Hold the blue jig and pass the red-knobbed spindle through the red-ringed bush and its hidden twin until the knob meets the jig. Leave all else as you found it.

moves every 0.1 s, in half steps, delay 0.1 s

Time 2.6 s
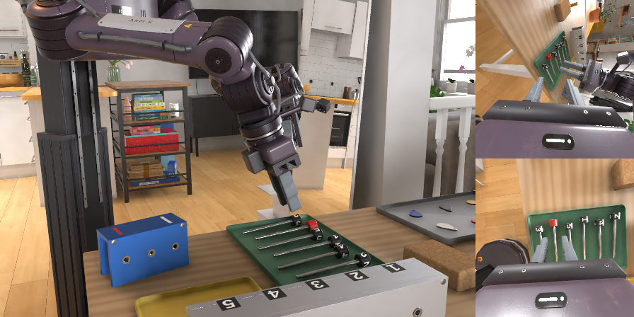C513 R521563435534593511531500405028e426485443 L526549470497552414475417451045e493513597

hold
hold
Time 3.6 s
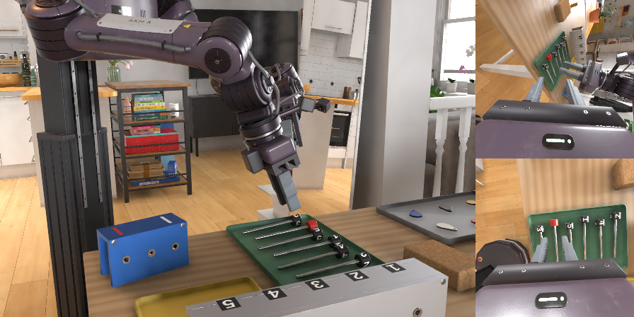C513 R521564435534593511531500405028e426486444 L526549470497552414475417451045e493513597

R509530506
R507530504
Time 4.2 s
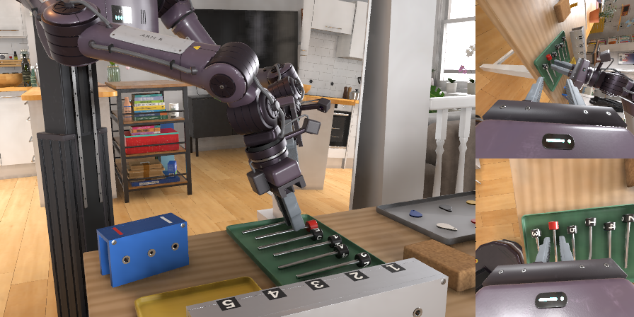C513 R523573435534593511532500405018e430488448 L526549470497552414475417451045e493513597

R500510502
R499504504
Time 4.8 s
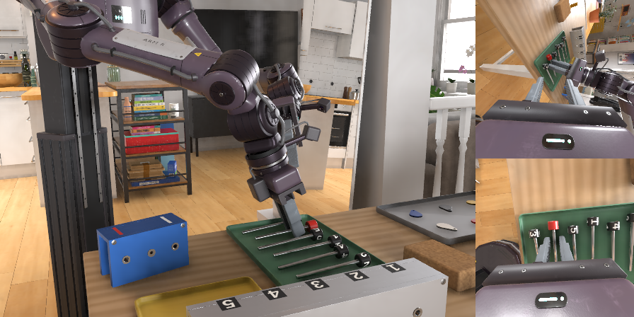C513 R523575435534593511532499405018e431488448 L526549470497552414475417451045e493513597

hold
hold
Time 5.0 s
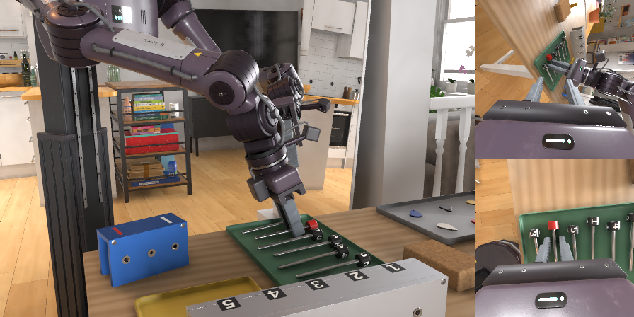C513 R523575435534593511532500405018e431488448 L526549470497552414475417451045e493513597

hold
R498498501
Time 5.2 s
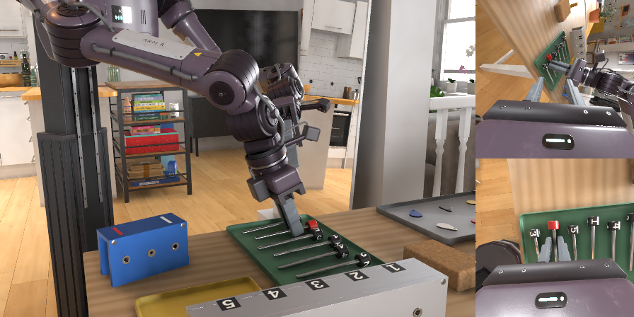C513 R523575435534593511532500405005e431488448 L526549470497552414475417451045e493513597

hold
hold
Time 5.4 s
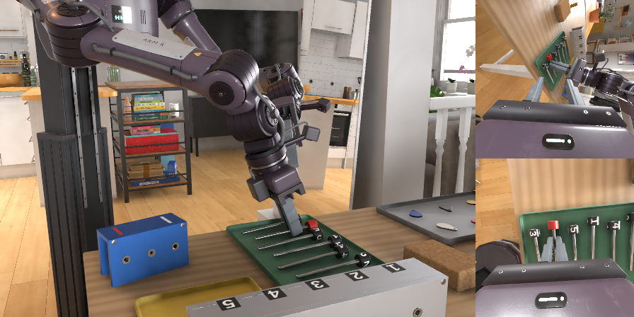C513 R523575435534593511532500405005e431488448 L526549470497552414475417451045e493513597

hold
hold
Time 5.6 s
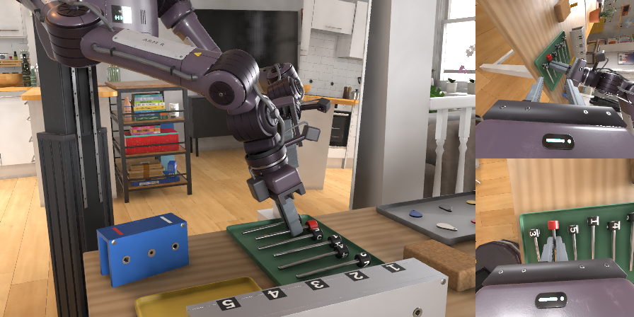C513 R523575435534593511532500405005e431488448 L526549470497552414475417451045e493513597

R498482501 L497500493501500502500
R497462503 L498500483504498507500
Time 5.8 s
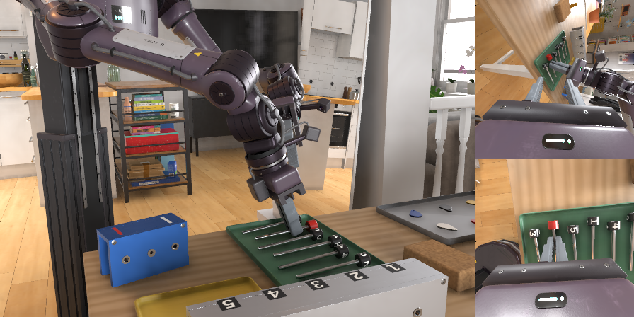C513 R523574435534593511532500405005e430488448 L526549469496552415476417450045e493513596

R493438504499498496500 L499500471505496514500
R483428502498494491500 L497502460506496518500
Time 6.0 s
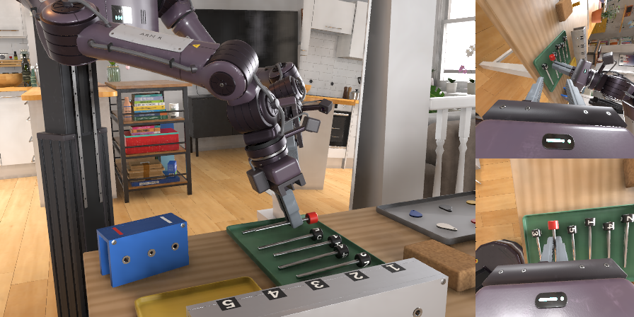C513 R523570436534593511532499405005e429487447 L526549467496553415479417449045e493513594

R470446503497488485500 L497502452508494520500
R462472505497484477500 L498502448507494522500
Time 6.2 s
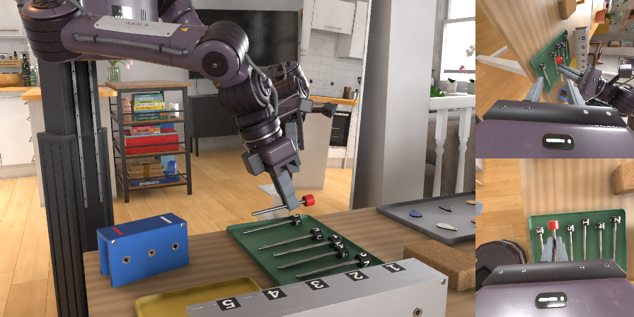C513 R520561435540591511536496407005e419486441 L526550461492555417489417446045e495510585

R457488507496482474500 L496502448507494522500
R457490508494482474500 L493502449508494520500
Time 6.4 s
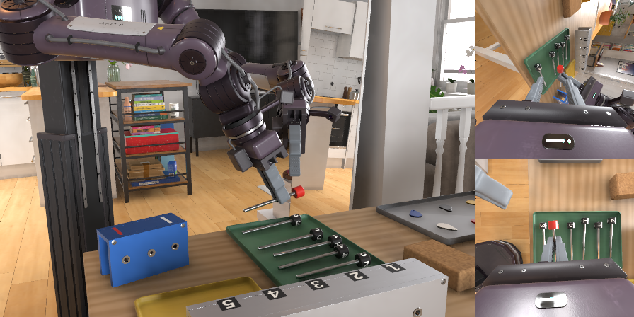C513 R515560436548587512542490410005e409487438 L526550454489557418497418443045e495506576

R461490509493484476500 L485506458507494516500
R467492509497486479500 L479508468504496509500
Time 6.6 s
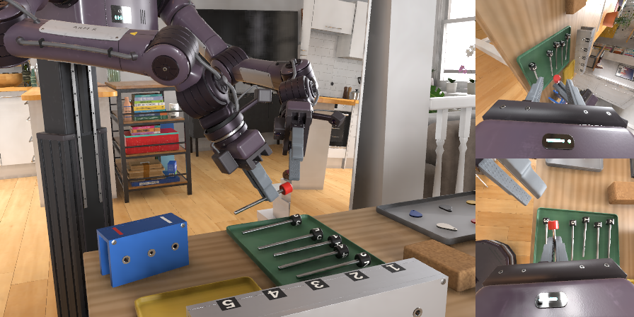C513 R511559436555583513546484413005e399488436 L524551449487558420504419441045e495503570

R478492507497490485500 L479508483501498504500
R485494505498494491500 L483504492
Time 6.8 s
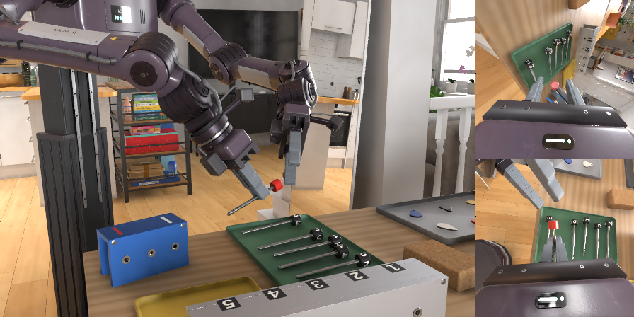C513 R508558437559579515548480415005e394487435 L522552446487558420506420441045e494502567

R493498504499496496500 L490500498
hold
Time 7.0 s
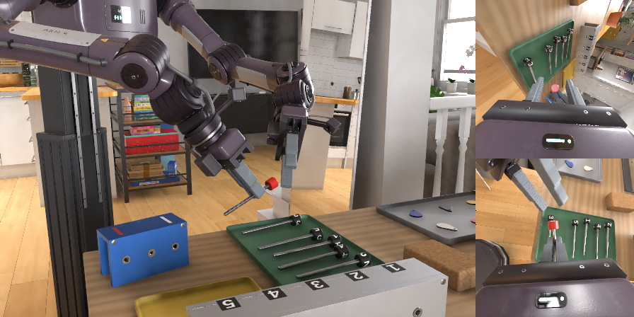C513 R507558437561578516549479416005e392487435 L521553445486558420506420441045e494502567

hold
L499498504
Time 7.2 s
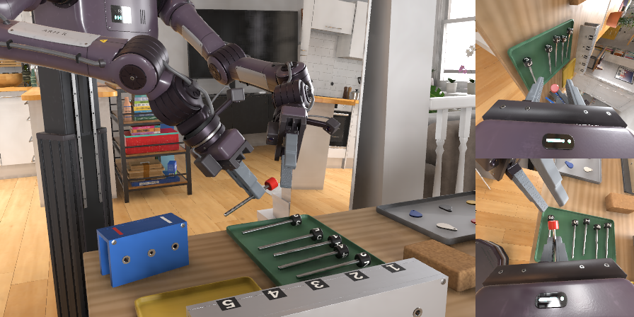C513 R507558437561578516549479416005e392487435 L521553445486558420506420441045e494502567

hold
hold
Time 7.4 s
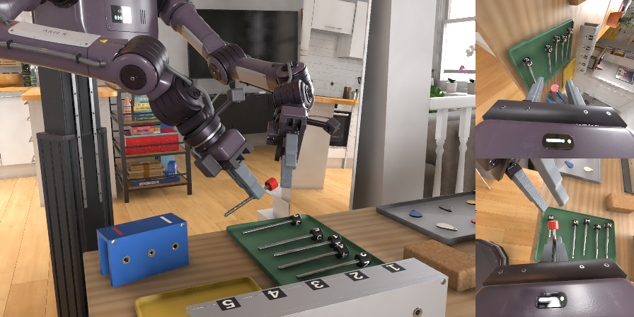C513 R507559437560578516549479416005e392487435 L521553445487558420506420441045e494502567

hold
L499496506
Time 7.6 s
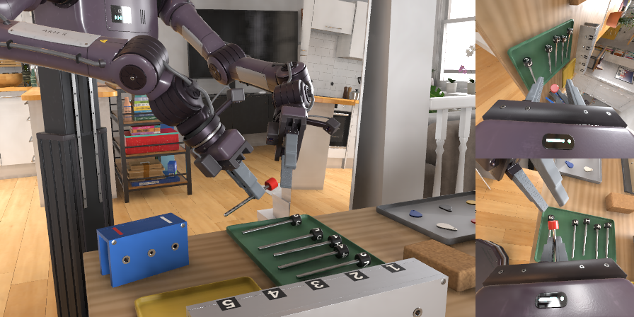C513 R507559437560578516549479416005e392487435 L521553445487558420506420441045e494502567

hold
R499496504
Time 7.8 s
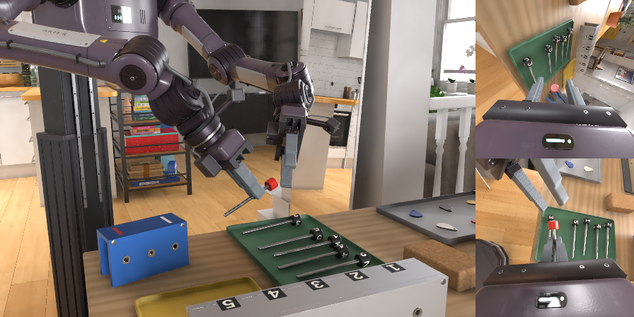C513 R507559437560578516549479416005e392487435 L521553445487558420506420441045e494503567

L497498503
hold
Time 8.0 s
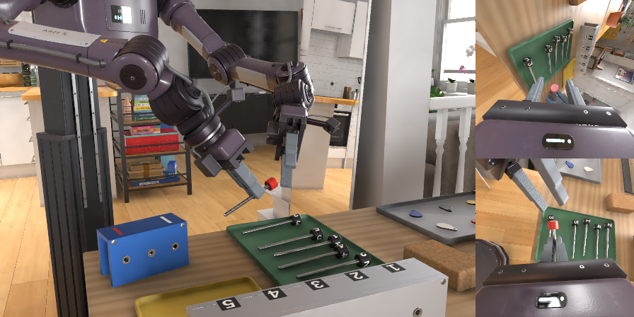C513 R507558437560578516549479416005e392487435 L521553445487558420506420441045e494503567

L492500500500500500488
L485502494
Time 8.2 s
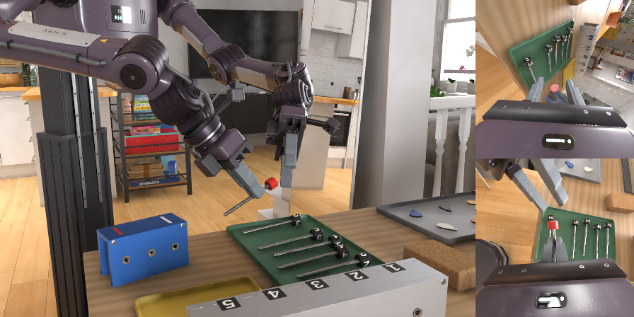C513 R507558437560578516550479416005e392487435 L520553445487558420506420441045e493503567

L478504489
L475506486
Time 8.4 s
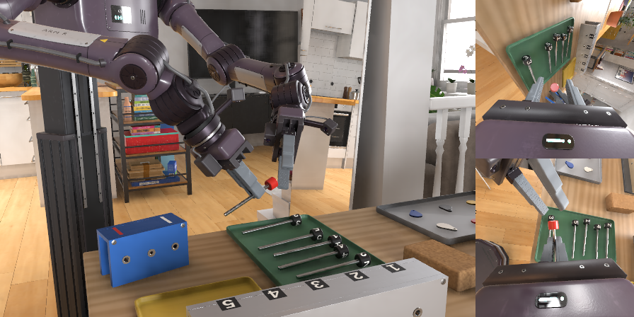C513 R507558437560578516549479416005e392487435 L518553444487558420506420441044e492503566

L476506488
L479506491
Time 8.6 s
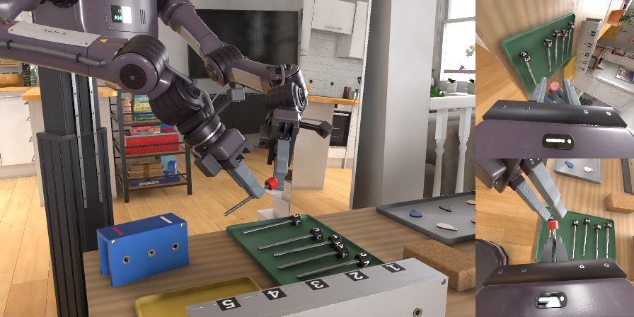C513 R507558437560578516549479416005e392487435 L516554442487558420506420441033e491503565

L486504497
L492500500498500500500
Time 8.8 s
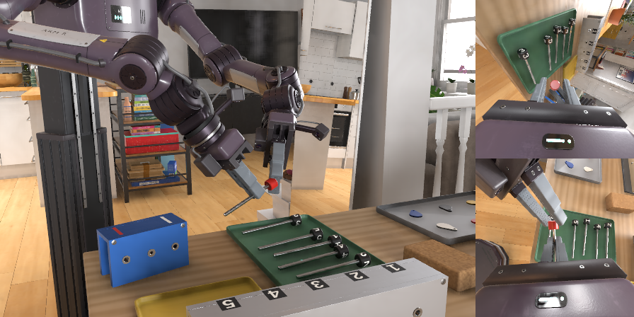C513 R507558437560578516549479416005e392487435 L514555441487558420506420440033e490503564

L496498501
hold
